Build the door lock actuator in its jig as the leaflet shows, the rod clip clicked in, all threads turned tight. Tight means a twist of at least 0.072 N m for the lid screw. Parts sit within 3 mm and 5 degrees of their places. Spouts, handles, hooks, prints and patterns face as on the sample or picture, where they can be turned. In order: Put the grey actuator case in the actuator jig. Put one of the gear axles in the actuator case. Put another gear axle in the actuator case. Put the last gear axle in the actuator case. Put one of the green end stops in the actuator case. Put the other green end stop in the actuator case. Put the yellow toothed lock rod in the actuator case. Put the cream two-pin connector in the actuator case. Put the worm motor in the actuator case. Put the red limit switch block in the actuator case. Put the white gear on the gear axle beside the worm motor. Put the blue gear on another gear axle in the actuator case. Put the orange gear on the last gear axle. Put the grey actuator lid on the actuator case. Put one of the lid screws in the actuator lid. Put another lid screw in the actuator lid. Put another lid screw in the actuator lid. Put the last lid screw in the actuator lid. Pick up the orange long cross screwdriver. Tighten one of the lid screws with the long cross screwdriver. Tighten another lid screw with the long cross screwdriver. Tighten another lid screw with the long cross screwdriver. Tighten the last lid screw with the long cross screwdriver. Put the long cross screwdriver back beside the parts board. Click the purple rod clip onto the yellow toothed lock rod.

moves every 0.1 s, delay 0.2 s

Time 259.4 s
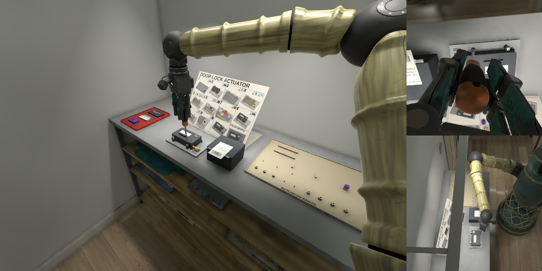C534 R479574401500600500461500592031e584505343

R500503505500558500500e484480487
R501503505500558500500e482479486
R502503504500558500500e481478484
R504503503500559500500e479478483
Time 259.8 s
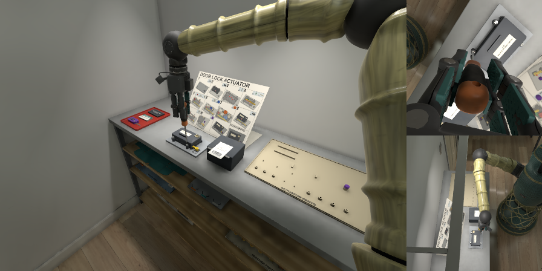C534 R478574404499600501544500590031e578496338

R504503503499560500500e477478482
R505504502499561500500e475478481
R505503500499561499500e473478479
R505503499500561499500e471478478
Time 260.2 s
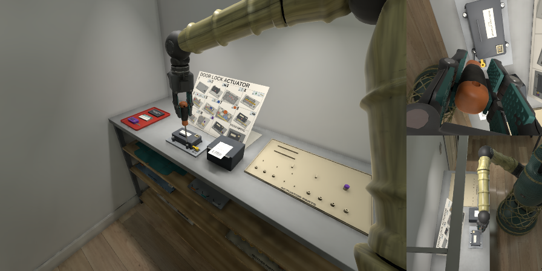C534 R480574405499600501597501525031e570487330

R505503498500561499500e469479477
R504503497500560500500
R503503496500560500500
R502503495499561499500e458484475
